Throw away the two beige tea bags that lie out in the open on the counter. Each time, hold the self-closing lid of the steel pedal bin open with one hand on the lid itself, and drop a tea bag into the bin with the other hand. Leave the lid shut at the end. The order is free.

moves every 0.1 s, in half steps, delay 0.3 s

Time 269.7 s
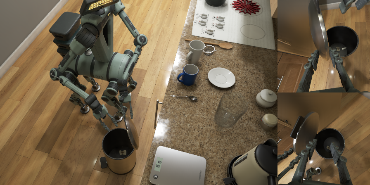C553 R456826429547584471414535463049e364783502 L481843455515575435401511489034e503770569

R546456519500516484500
R548478510500512485500
R546498500501508489500
R537516490
R527524486499500498500
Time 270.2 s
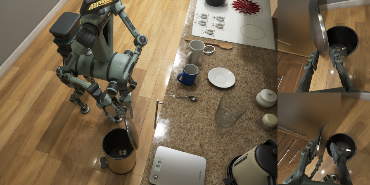C553 R467810434556574462417551478049e371790511 L481843455515575435401511489034e503770569

R523526486
R520524488500500500460
R511514493500500500460
R504502499500500500460
R502500499500500500460
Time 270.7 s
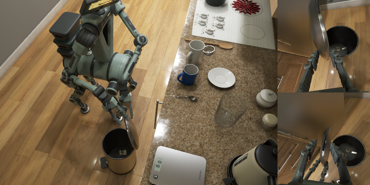C553 R475815431558572461418554480049e379795510 L481843455515575435401511489034e503770569

R502500499500500500463
R500500500
hold
hold
hold
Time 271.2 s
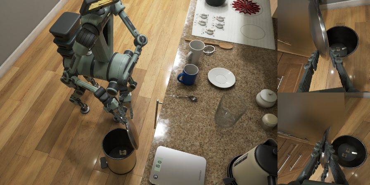C553 R476817431557572461418554480009e381796509 L481843455515575435401511489034e503770569

hold
hold
hold
R501498502
hold
hold
L494502500500506506525
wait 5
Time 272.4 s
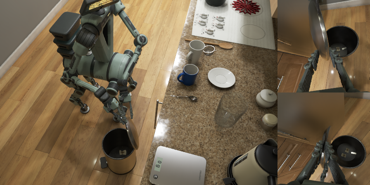C553 R476817431556573461418553479008e381796509 L481843455516575435401511489034e503770569

L494502500
R501496502
hold
L500500500500502500500
L498490509
L496472522
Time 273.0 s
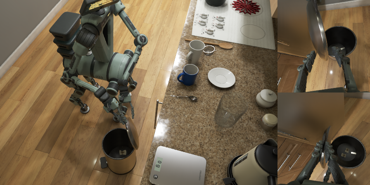C553 R476817431556573461418553479008e381796509 L480843455512575435401509492060e504769569

L493456535
L493448543
R487500499502502493500 L492446548
R465508493503502489500 L492448546
R447516489504502484500 L491452542e529480523
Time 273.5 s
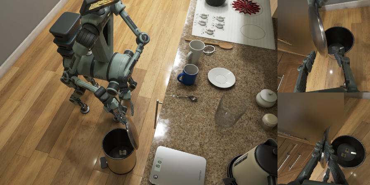C553 R476817431556573461418553479008e381796509 L480838459512575435401509492060e509768573

R441522487504502484500 L493460535
R439528488504502484500 L496474524
R436534486506502484500 L498488509
R434540487506500484500
R434548485506500484500 L500500500
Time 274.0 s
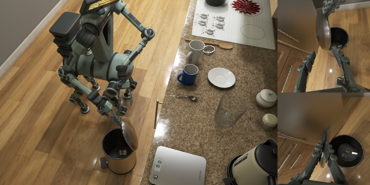C553 R467820428562568462422560480007e372791514 L477824471512575435401509492060e517764581

R436554486506502484500
R438560486507502481500
R443564487507500481500
R445570488506500484500
R451574488503500487500
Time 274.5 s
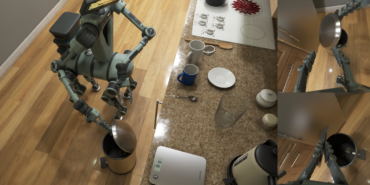C553 R449831424572560464432571482005e362782519 L477823473512575435401509492060e518763582

R458576491501500487500
R462578491501500489500e545536484
R469580494500500492500
R476578494500500492500
R482574495500500492500
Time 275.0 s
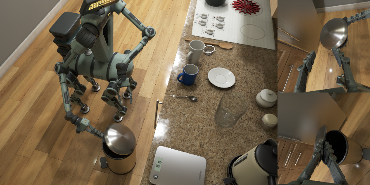C553 R434850421582547467447584488005e368788517 L477823473512575435401509492060e518763582

R487570497500500494500
R491566498498500494500
R496558499499500496500
R500546500499500498500
R502532501498500501500
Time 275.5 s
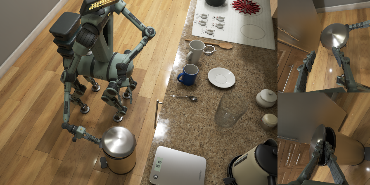C553 R427869419588536469459591491007e380795505 L477823473512575435401509492060e518763582

R504522501
R504514501497498503528
hold
hold
hold
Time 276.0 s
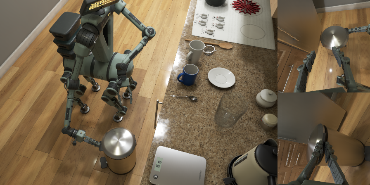C553 R426879419589531468465593493008e388796492 L477823473512575435401509492060e518763582

hold
hold
hold
hold
R489494505
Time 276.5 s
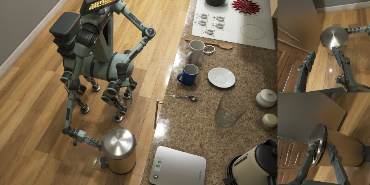C553 R426880419589532468464593491036e389796491 L477823473512575435401509492060e518763582

R468484511
R449472518
R437464521
R436464523
R444468521
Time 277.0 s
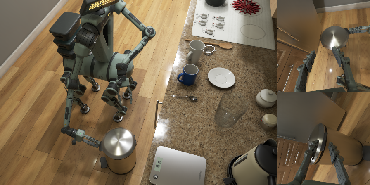C553 R421878420589532469463593491036e384795496 L477823473512575435401509492060e518763582

R462478514e484492519
R485490504
hold
hold
hold
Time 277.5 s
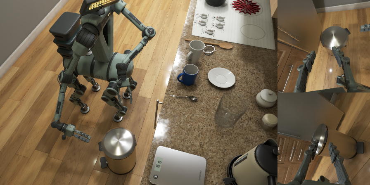C553 R408870425589532469463593491036e376792502 L477823473512575435401509492060e518763582

R500500500
hold
R498502499 L498500499
hold
hold
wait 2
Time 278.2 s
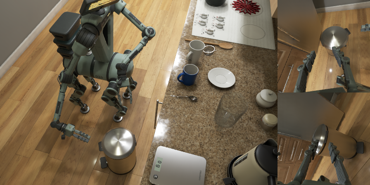C553 R407870425589532469464593491036e376792502 L477823473512575435401509492060e518763581

hold
hold
hold
hold
hold
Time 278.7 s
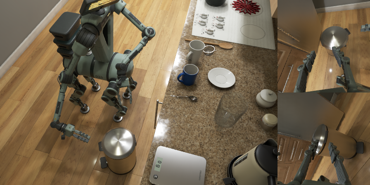C553 R407870425589532469464593491036e376792502 L477823473512575435401509492060e518763581

hold
hold
hold
hold
hold
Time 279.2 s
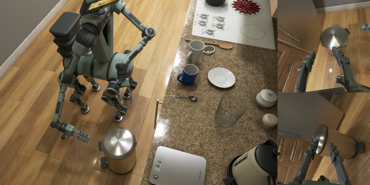C553 R407870425589532469464593491036e376792502 L477823473512575435401509492060e518763581

done
